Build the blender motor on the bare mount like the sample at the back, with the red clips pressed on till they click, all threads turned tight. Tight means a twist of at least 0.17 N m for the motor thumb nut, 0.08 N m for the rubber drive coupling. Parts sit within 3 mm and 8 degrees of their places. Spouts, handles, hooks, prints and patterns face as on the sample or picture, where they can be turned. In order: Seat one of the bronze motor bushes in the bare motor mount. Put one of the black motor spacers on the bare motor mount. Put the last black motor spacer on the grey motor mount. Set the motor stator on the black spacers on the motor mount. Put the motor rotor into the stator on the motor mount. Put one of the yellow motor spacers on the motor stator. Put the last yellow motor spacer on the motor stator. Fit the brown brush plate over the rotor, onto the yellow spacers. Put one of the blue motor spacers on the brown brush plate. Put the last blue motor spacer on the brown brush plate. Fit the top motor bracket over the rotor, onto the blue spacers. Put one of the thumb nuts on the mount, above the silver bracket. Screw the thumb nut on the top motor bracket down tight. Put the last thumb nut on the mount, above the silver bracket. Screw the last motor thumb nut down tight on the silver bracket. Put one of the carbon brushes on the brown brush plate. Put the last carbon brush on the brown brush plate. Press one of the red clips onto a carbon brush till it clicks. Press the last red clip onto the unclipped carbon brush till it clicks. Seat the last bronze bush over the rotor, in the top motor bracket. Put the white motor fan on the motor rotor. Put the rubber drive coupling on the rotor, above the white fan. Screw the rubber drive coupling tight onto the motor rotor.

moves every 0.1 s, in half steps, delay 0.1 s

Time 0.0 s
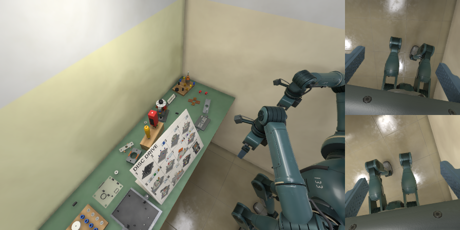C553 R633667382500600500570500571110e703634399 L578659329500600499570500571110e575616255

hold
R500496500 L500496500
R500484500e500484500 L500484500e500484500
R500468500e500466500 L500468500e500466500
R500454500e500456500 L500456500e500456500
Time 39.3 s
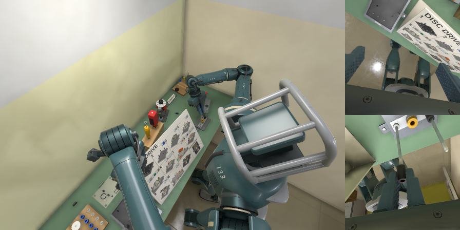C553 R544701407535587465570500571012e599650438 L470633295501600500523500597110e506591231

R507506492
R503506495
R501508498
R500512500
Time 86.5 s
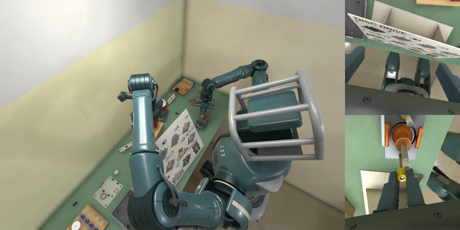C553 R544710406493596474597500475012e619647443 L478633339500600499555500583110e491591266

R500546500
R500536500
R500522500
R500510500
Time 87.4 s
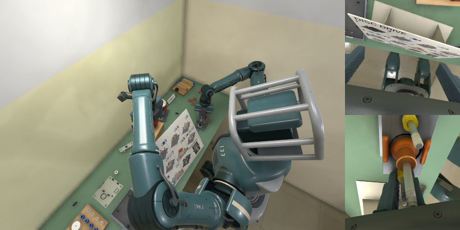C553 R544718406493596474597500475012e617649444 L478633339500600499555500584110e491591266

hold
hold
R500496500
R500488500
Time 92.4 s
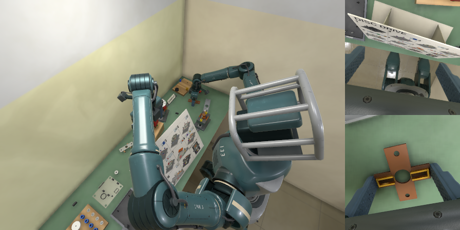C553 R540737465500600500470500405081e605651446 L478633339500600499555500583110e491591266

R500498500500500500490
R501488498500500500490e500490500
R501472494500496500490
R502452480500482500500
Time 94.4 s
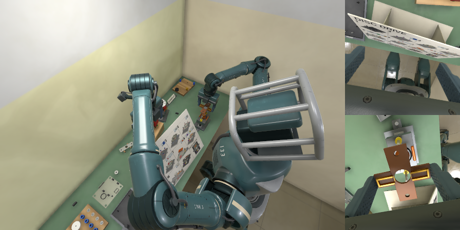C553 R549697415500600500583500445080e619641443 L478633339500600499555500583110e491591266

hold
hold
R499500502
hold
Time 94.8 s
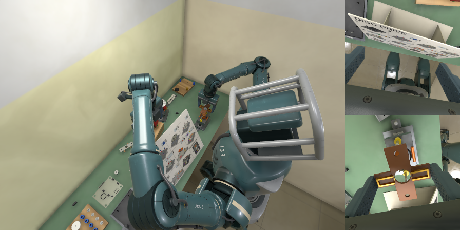C553 R550698415500600500583500444080e619641443 L478633339500600499555500583110e491591266

R500502500500498500500
R500506500
R500514500
R500524500
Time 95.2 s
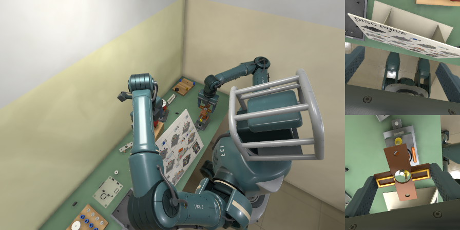C553 R549699415500600500584500445080e619642443 L478633339500600499555500584110e491591266

R500528500
R500528500
R500522500
R500520500
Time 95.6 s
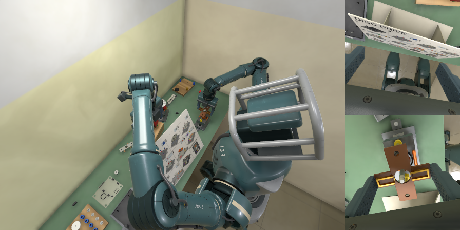C553 R549705415500600500584500445080e619644443 L478633339500600499555500584110e491591266

R499526502
R500534500
R500538500
R500538500
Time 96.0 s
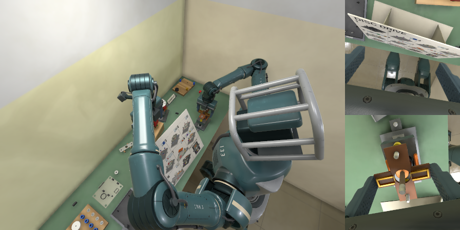C553 R549712415500600500584500445080e618646443 L478633339500600499555500584110e491591266

R498526499
R498512499
Re496494500
hold
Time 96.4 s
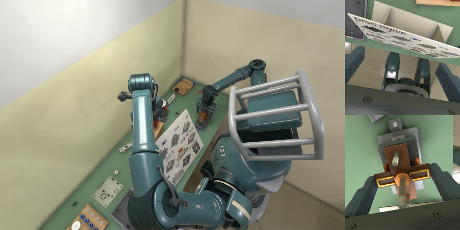C553 R549716415500600501584500445080e617646444 L479633339500600499555500583110e491591266

R500500500
hold
hold
R500500500500500500510
R500500500500500500507
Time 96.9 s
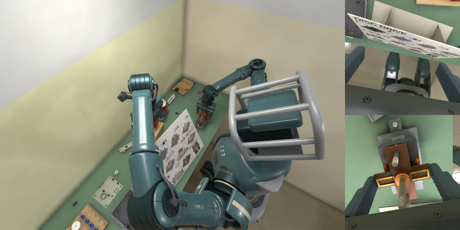C553 R549716415500600501584500445080e617646444 L478633339500600499555500584110e490591266

hold
hold
R500498500
R500492500
R500484500
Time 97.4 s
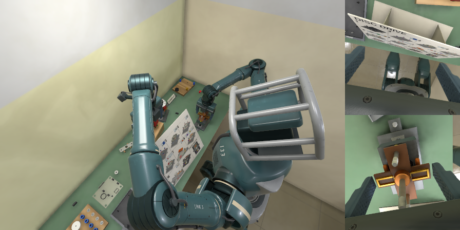C553 R549716415500600500584500445087e617645444 L478633339500600499555500584110e490591266

R500474500
R500468500
R500474500
R500482500
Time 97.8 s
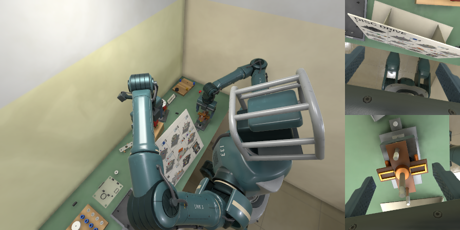C553 R549710415500600500584500445087e618644443 L478633339500600499555500584110e490591266

hold
hold
R500498500500500500460
R500488500500500500460
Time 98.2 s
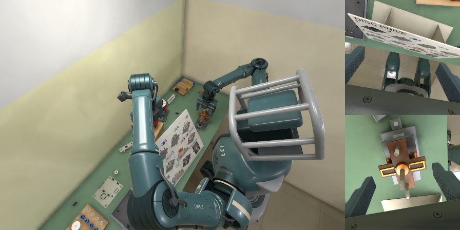C553 R549708415500600500584500445087e618644443 L478633339500600499555500584110e490591266

R499474502500502500460
R496454511497508501460
R492440525494516503460
R480450553490530508462
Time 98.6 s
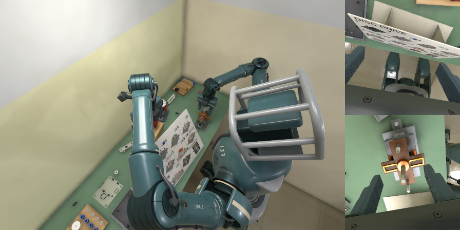C553 R549701416499600499581500442054e620643443 L478633339500600499555500584110e490591266

R469472579487544513500
R463500599485554517500
R457522609486556520500
R455532615488558521500e503508499
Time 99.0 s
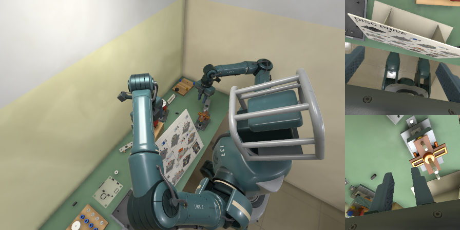C553 R542697435487599491557500418021e625646442 L478633339500600499555500583110e490591266

R456534618490558522500e497502501
R455532620493558524500
R455532620497558524500
R455534620500558523500
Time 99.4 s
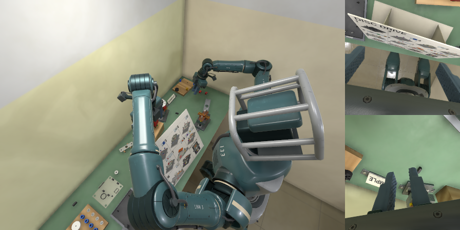C553 R533703460467594494517500401021e622647442 L478633339500600499555500584110e491591266

R456534622502560524500
R455532624504560525500
R456532625508558526500
R458532626512558523500e438508510
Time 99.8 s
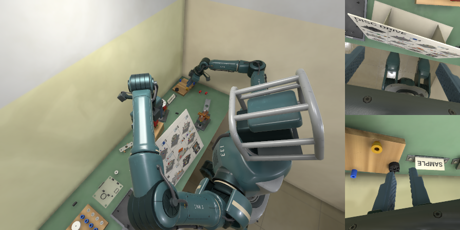C553 R524710487452587514472500404021e613649445 L478633339500600499555500583110e491591266

R460532623513558522500e428510508
R466534610512552519500e423514505
R472538590511542516500
R480532558508526510500
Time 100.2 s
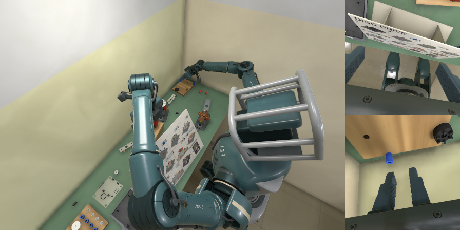C553 R517717513451577540437500422021e598652446 L478633339500600499555500583110e491591266

R489526526505514503500
R495512509
hold
R498502499
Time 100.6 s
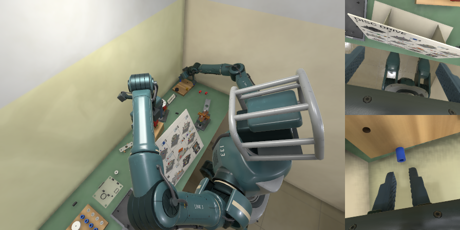C553 R515721519453574548430501429021e593654446 L478633339500600499555500583110e491591266

hold
hold
R500500500
R500502500
R498508499
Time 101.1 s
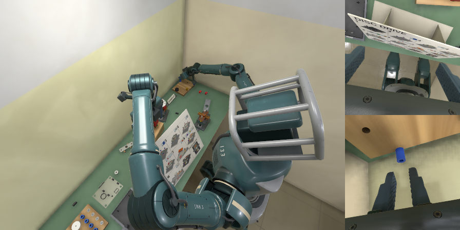C553 R515722519453574548430501429021e593654446 L478633339500600499555500584110e491591266

R498518499
R498530499
R499534497
R499528497
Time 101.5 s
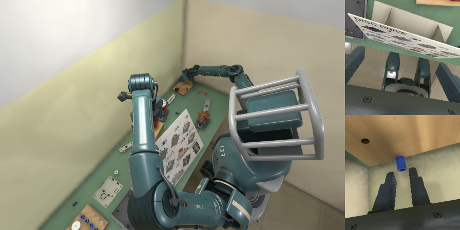C553 R515727518453574547430501429021e591657445 L478633339500600499555500584110e491591266

R500518500
hold
hold
hold
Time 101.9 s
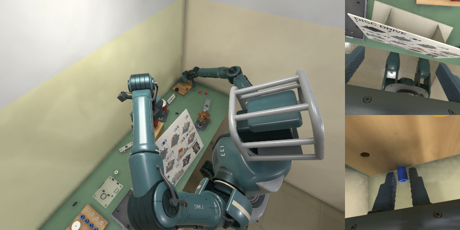C553 R514729518453574548430501429021e591658445 L478633339500600499555500584110e491591266

R500500500500500500479
hold
hold
hold
hold
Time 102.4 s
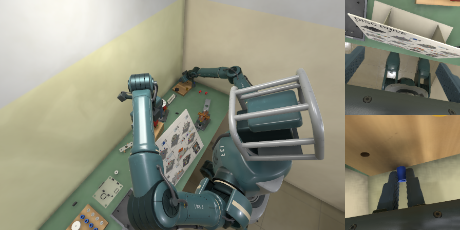C553 R514729518453574548430501429012e591658445 L478633339500600499555500584110e491591266

hold
R501494498
R502484492500498500500
R511472474500488500500
R523462446500476500500
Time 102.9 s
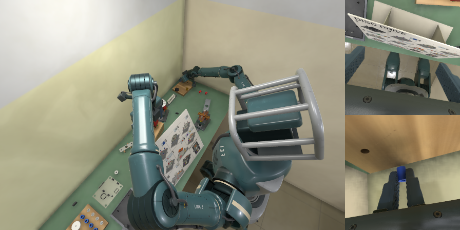C553 R515726516451574546432501426012e595656446 L478633339500600499555500584110e491591266

R537458417500464500500
R545462392499454502500
R550466379499448502500
R554468374500446500500
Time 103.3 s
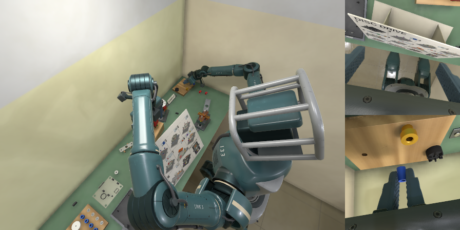C553 R525719494439574529459501409012e619652443 L478633339501600499555500583110e491591266

R554468374500444500500
R554468374498444499500
R554468374498446499500
R556468373498446499500
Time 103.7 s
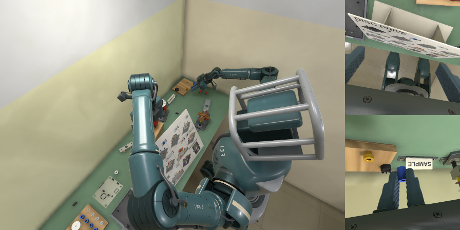C553 R536712467433575503497501400012e640654435 L478633339501600499555500584110e491591266

R558468374498444499500e565520452
R558468374497444501500
R559470377497446501500
R558472381498448499500
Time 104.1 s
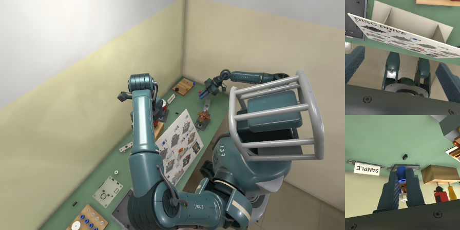C553 R549705440437574476536501407012e653658425 L478633339500600499555500583110e491591266

R549476401500456500500
R535484432498470499500
R521490461498482499500
hold
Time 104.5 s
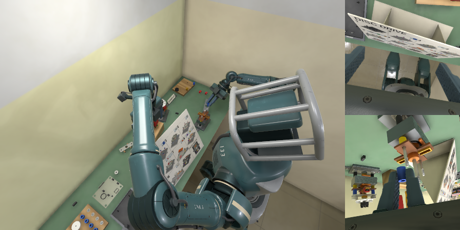C553 R556701424445574462557501418012e657660420 L478633339500600499555500584110e491591266

hold
R500500500
hold
R498500499
R495502497
R491502492
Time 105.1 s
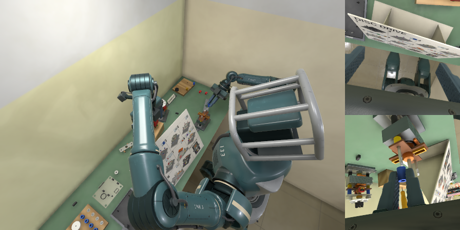C553 R556701423445574462558501419012e657659420 L478633339500600499555500583110e491591266

R489502491
R490504494
R493508496
R498510499
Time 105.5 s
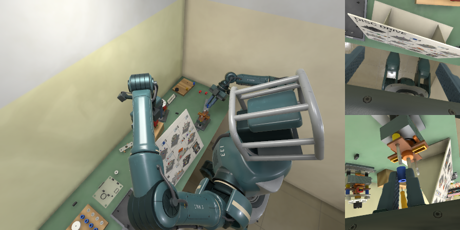C553 R554702422445574462558500419012e656659422 L478633339500600499555500584110e491591266

R500510500e501510498
R500516500e497506501
R500526500e500502500
R500536500e499500502
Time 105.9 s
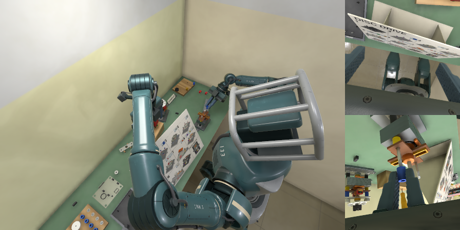C553 R554705422445574462558501419012e656660422 L478633339500600499555500584110e491591266

R500538500e498494503
R500532500e494494506
R500518500e499500502
R500508500
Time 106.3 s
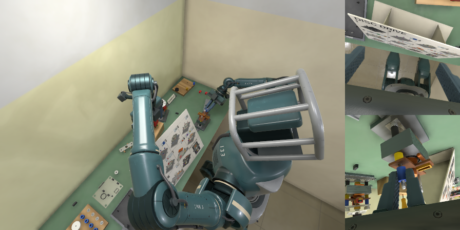C553 R554712422445574462558501419012e655659423 L478633339500600499555500584110e491591266

hold
hold
R500500500500500500510
R500500500500500500509
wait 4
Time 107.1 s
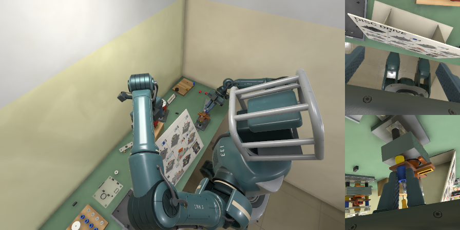C553 R554713422445574462558501419014e655659423 L478633339500600499555500584110e491591266

hold
hold
R500494500
R500482500
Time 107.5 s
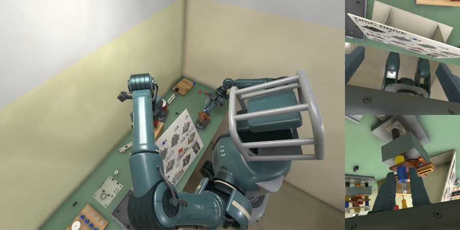C553 R554712422445574462558501419021e655659422 L478633339500600499555500584110e491591266

R499464509500504500500
R495446525501514498500
R489446554502530497500
R482464589503546495500
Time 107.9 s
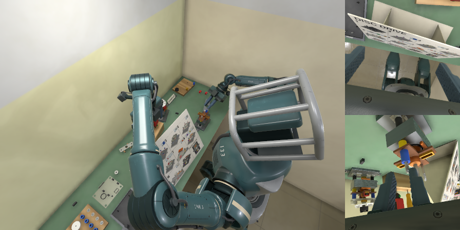C553 R553702428442575469548501412021e656659422 L478633338500600499555500584110e491591266

R479490615502558492500
R478516628501566491500
R477530633502568492500
R480536637501568491500
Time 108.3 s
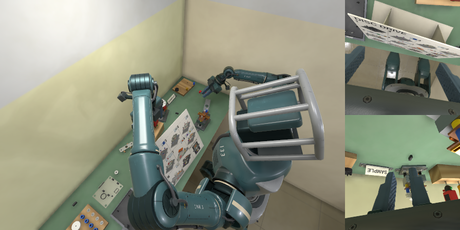C553 R548704455439579498503500400021e651656427 L478633339500600499555500583110e491591266

R481538635501570491500
R482538633499570490500
R482536633498570492500
R485536633498570492500
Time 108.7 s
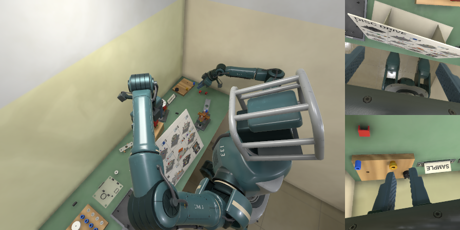C553 R545711484451583526453500412021e638654436 L478633339500600499555500583110e491591266

R488540623497564494500e409488539 Le500500500
R490542608497556494500
R492536581499542495500
R497534545498526496500
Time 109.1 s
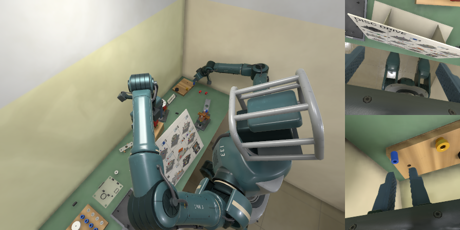C553 R542719506469586540422500438021e619652443 L478633339500600499555500584110e491591266

R499520521
hold
R500502500
hold
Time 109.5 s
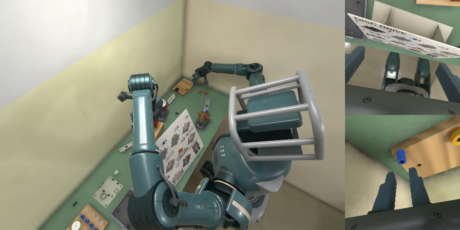C553 R542722509471586541419500442021e616653444 L478633339500600499555500584110e491591266

hold
R498506499500502500500
R498512499
R498524499
R498534499
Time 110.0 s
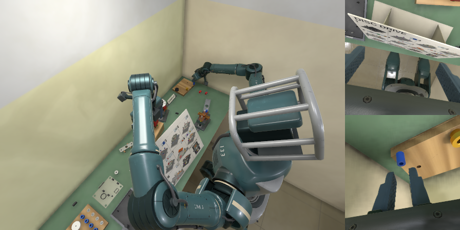C553 R542724509471586541418500442021e616653444 L478633339500600499555500584110e491591266

R498534499
R501524498
R500512500
R500504500
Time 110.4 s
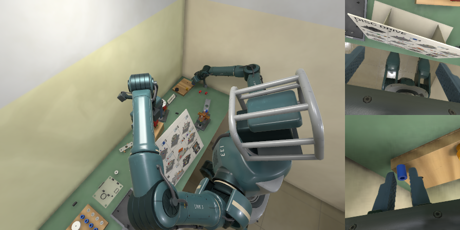C553 R542730509471586541418500442021e614655445 L478633339500600499555500583110e491591266

hold
hold
R500500500501500498479
hold
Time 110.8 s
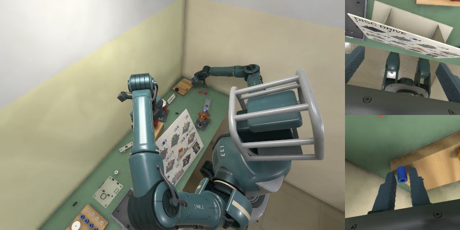C553 R542730509472586542418501442015e614655445 L478633339500600499555500583110e491591266

hold
hold
R499494497499498502500
R498486496500496500500
